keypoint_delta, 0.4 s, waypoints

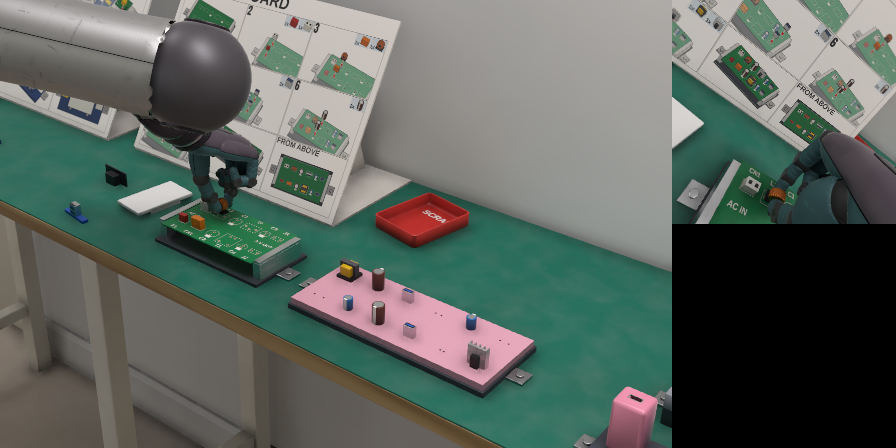R -155 672 1297, 1 100 1, 67 -2 75, 0, tips 15 37 124, 16 58 125, 7 44 71, -10 40 63, -21 39 57. Camera 726, 0 48 88, 100 0 0

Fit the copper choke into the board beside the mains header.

R499502500501500501501499501t501503499i500497499m500500500r500500501l500500500
